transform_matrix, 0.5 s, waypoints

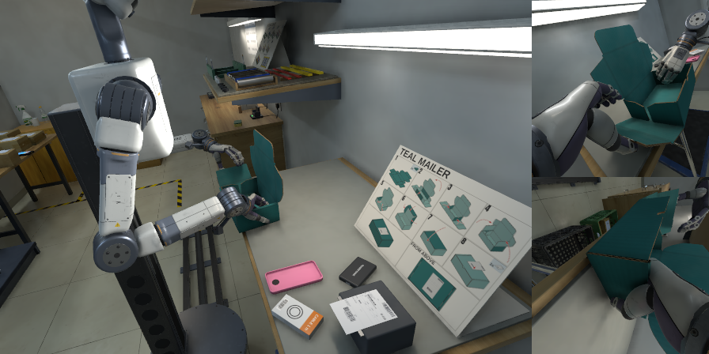R 379 -104 935, 70 0 -72, -11 99 -10, 3, tips 16 34 123, 22 52 124, 8 52 126, -13 50 121, -27 51 108. L 317 209 1019, 22 -55 -81, -66 53 -53, 84, tips 15 3 124, 21 -96 126, 4 -96 125, -12 -96 122, -27 -96 107. Base. Camera 223 -959 1540, 18 87 -45, 96 -26 -11
right matrix: -0.710 -0.106 0.696 0.379 -0.143 0.990 0.004 -0.104 -0.689 -0.097 -0.718 0.935; gripper: 0.003; thumb: 0.016 0.034 0.123; index: 0.022 0.052 0.124; middle: 0.008 0.052 0.126; ring: -0.013 0.050 0.121; little: -0.027 0.051 0.108
left matrix: -0.718 -0.661 0.216 0.317 -0.650 0.528 -0.546 0.209 0.247 -0.533 -0.809 1.019; gripper: 0.084; thumb: 0.015 0.003 0.124; index: 0.021 -0.096 0.126; middle: 0.004 -0.096 0.125; ring: -0.012 -0.096 0.122; little: -0.027 -0.096 0.107
base: 0.000 0.000 0.000

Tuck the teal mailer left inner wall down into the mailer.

right matrix: -0.697 -0.106 0.710 0.382 -0.146 0.989 0.005 -0.104 -0.702 -0.100 -0.705 0.927; gripper: 0.000; thumb: 0.020 0.070 0.105; index: 0.019 0.034 0.115; middle: 0.005 0.039 0.119; ring: -0.012 0.046 0.119
left matrix: -0.802 -0.581 0.138 0.337 -0.579 0.699 -0.421 0.131 0.148 -0.417 -0.897 1.069; gripper: 0.081; thumb: 0.016 0.000 0.125; little: -0.027 -0.097 0.106
